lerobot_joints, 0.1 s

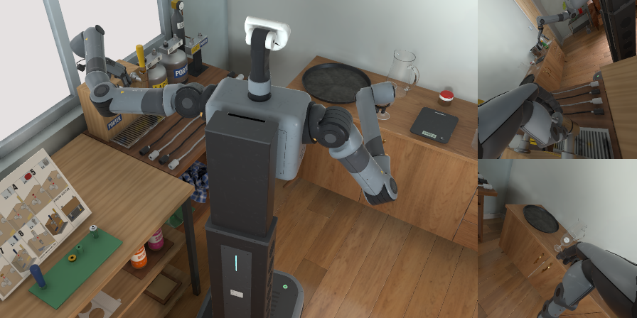R joints -1 37 -1 127 28 -83 22, 511 -325 212, 0 0 -100, 100 0 0, 96, tips 17 -13 122, 29 106 123, 6 107 125, -18 107 121. L joints -27 78 40 74 115 -104 -94, 300 653 274, 3 2 -100, -34 94 1, 24, tips 18 -25 124, 25 -66 124, 6 -66 124, -14 -43 56. Torso joints 723. Base. Camera -1064 -322 1395, 69 24 -68, 32 -95 -1
{"right_j1.pos": -0.7, "right_j2.pos": 36.9, "right_j3.pos": -1.2, "right_j4.pos": 126.9, "right_j5.pos": 27.9, "right_j6.pos": -83.3, "right_j7.pos": 21.9, "right_grip.pos": 100, "right_thumb_x.pos": 16.8, "right_thumb_y.pos": -12.7, "right_thumb_z.pos": 121.9, "right_index_x.pos": 29.1, "right_index_y.pos": 106.0, "right_index_z.pos": 123.5, "right_middle_x.pos": 5.6, "right_middle_y.pos": 107.0, "right_middle_z.pos": 124.6, "right_ring_x.pos": -18.0, "right_ring_y.pos": 106.8, "right_ring_z.pos": 121.1, "left_j1.pos": -26.8, "left_j2.pos": 77.9, "left_j3.pos": 39.8, "left_j4.pos": 73.6, "left_j5.pos": 114.5, "left_j6.pos": -104.1, "left_j7.pos": -94.0, "left_grip.pos": 25, "left_thumb_x.pos": 17.5, "left_thumb_y.pos": -25.0, "left_thumb_z.pos": 123.7, "left_index_x.pos": 25.2, "left_index_y.pos": -65.6, "left_index_z.pos": 124.1, "left_middle_x.pos": 5.6, "left_middle_y.pos": -65.8, "left_middle_z.pos": 124.4, "left_ring_x.pos": -13.5, "left_ring_y.pos": -42.6, "left_ring_z.pos": 56.3, "t1.pos": 723.3, "forward.pos": 0.0, "left.pos": 0.0, "turn_left.pos": 0.0}

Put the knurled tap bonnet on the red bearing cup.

{"right_j1.pos": -0.6, "right_j2.pos": 36.9, "right_j3.pos": -1.3, "right_j4.pos": 126.8, "right_j5.pos": 27.9, "right_j6.pos": -83.3, "right_j7.pos": 21.9, "right_grip.pos": 100, "right_thumb_x.pos": 16.8, "right_thumb_y.pos": -12.7, "right_thumb_z.pos": 121.9, "right_index_x.pos": 29.1, "right_index_y.pos": 105.9, "right_index_z.pos": 123.5, "right_middle_x.pos": 5.6, "right_middle_y.pos": 107.0, "right_middle_z.pos": 124.6, "right_ring_x.pos": -18.0, "right_ring_y.pos": 106.8, "right_ring_z.pos": 121.1, "left_j1.pos": -26.5, "left_j2.pos": 78.0, "left_j3.pos": 39.6, "left_j4.pos": 73.4, "left_j5.pos": 114.5, "left_j6.pos": -104.2, "left_j7.pos": -94.1, "left_grip.pos": 26, "left_thumb_x.pos": 17.5, "left_thumb_y.pos": -24.3, "left_thumb_z.pos": 123.6, "left_index_x.pos": 25.2, "left_index_y.pos": -66.6, "left_index_z.pos": 124.1, "left_middle_x.pos": 5.6, "left_middle_y.pos": -66.8, "left_middle_z.pos": 124.4, "left_ring_x.pos": -13.4, "left_ring_y.pos": -42.2, "left_ring_z.pos": 56.4, "t1.pos": 723.2, "forward.pos": -0.1, "left.pos": 0.0, "turn_left.pos": 0.0}
